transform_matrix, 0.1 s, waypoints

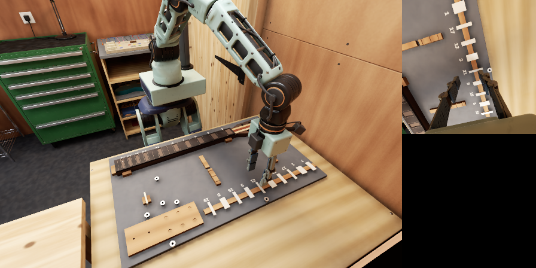R 605 77 73, -1 0 -100, 100 -6 -1, 54. Base. Camera 879 -261 561, -69 35 -64, 46 89 -1
matrix: 0.058 0.998 -0.008 0.605 0.998 -0.058 -0.002 0.077 -0.003 -0.008 -1.000 0.073; gripper: 0.054
base: 0.000 0.000 0.000

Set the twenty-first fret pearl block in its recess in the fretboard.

matrix: 0.055 0.999 0.004 0.620 0.998 -0.055 0.006 0.085 0.007 0.004 -1.000 0.067
